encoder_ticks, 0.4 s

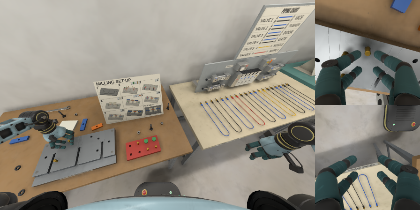R joints 109 120 -119 129 75 -86 -78, 269 -450 162, 0 0 -100, 0 100 0, 40, tips 19 -28 131, 19 28 131, -19 28 131, -19 -28 131. L joints 47 85 -76 85 -87 68 -61, 356 520 63, -12 -7 -99, 51 -86 0, 23, tips 19 20 131, 19 -20 131, -19 -19 131, -19 19 131. Torso joints 821. Base. Head 0 50. Camera 129 0 668, 65 0 -76, 0 -100 0
3292,3415,692,3515,2900,1065,1156,40,19,-28,131,19,28,131,-19,28,131,-19,-28,131,2584,3010,1187,3012,1055,2822,1351,23,19,20,131,19,-20,131,-19,-19,131,-19,19,131,821,0,0,2048,2047,2614

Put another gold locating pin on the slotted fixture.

3292,3415,691,3515,2900,1065,1156,40,19,-28,131,19,28,131,-19,28,131,-19,-28,131,2603,3047,1216,3210,1010,2869,1525,23,19,20,131,19,-20,131,-19,-20,131,-19,19,131,821,0,0,2048,2048,2614
